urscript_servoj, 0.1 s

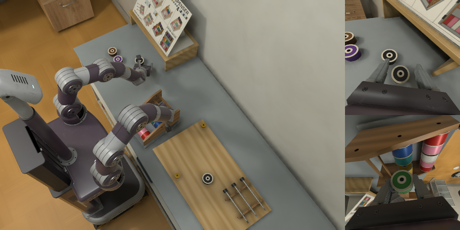R joints -11 17 26 105 -120 -40 42, 413 5 165, 2 57 -82, -99 -12 -11, 55. L joints 2 20 75 55 -106 39 -37, 555 339 70, 53 62 -58, 76 -65 0, 69. Torso joints 642. Base. Camera 86 -603 1548, 26 35 -90, 83 -55 2
servoj([-0.1879, 0.3007, 0.4454, 1.8369, -2.1000, -0.7048, 0.7354]) # right
rq_move(106) # right
servoj([0.0304, 0.3470, 1.3097, 0.9538, -1.8544, 0.6829, -0.6390]) # left
rq_move(68) # left
set_torso([0.642])
set_base([0.000, 0.000, 0.0000])

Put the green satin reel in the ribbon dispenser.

servoj([-0.1914, 0.3117, 0.4525, 1.8345, -2.0891, -0.7079, 0.7299]) # right
rq_move(131) # right
servoj([0.0272, 0.3857, 1.3197, 0.9236, -1.8719, 0.6895, -0.6128]) # left
